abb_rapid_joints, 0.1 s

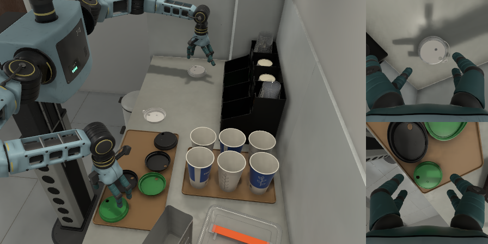R joints 65 96 -85 137 -102 75 -108, 305 -336 90, 0 0 -100, 86 -50 -1, 87, tips 19 -52 131, 19 52 131, -19 52 131, -19 -51 131. L joints 64 68 -70 75 -98 84 155, 496 471 89, 1 -1 -100, -85 52 -1, 112, tips 18 56 131, 19 -92 115, -19 -40 132, -19 63 131. Torso joints 805. Base. Camera 590 -845 855, -10 74 -67, 99 13 0
T_ROB_R: MoveAbsJ [65.1,96.2,-84.7,136.5,-102.3,74.7,-107.7], vmax, fine, tool0;
T_ROB_R: g_MoveTo 87.4;
T_ROB_R: Set_thumb [19.2,-51.8,131.2];
T_ROB_R: Set_index [18.6,51.8,130.9];
T_ROB_R: Set_middle [-18.6,51.6,131.1];
T_ROB_R: Set_ring [-18.6,-51.5,131.4];
T_ROB_L: MoveAbsJ [64.2,67.6,-69.7,75.5,-98.1,83.6,155.1], vmax, fine, tool0;
T_ROB_L: g_MoveTo 111.7;
T_ROB_L: Set_thumb [18.2,56.4,131.2];
T_ROB_L: Set_index [18.6,-92.4,114.6];
T_ROB_L: Set_middle [-18.6,-40.0,131.6];
T_ROB_L: Set_ring [-18.6,63.1,131.1];
Set_torso [805.4];
Set_base [0.0,0.0,0.0];

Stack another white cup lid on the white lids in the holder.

T_ROB_R: MoveAbsJ [64.6,98.6,-84.7,136.2,-101.9,74.1,-110.4], vmax, fine, tool0;
T_ROB_R: Set_thumb [19.1,-52.1,131.2];
T_ROB_R: Set_index [18.6,51.5,131.0];
T_ROB_R: Set_middle [-18.6,51.5,131.1];
T_ROB_R: Set_ring [-18.6,-51.8,131.3];
T_ROB_L: MoveAbsJ [64.2,67.4,-69.7,75.4,-98.2,83.6,154.9], vmax, fine, tool0;
T_ROB_L: Set_thumb [18.1,56.9,130.7];
T_ROB_L: Set_index [18.6,-92.7,114.6];
T_ROB_L: Set_middle [-18.6,-40.3,131.8];
T_ROB_L: Set_ring [-18.6,62.6,130.7];
Set_base [0.0,0.1,0.0];
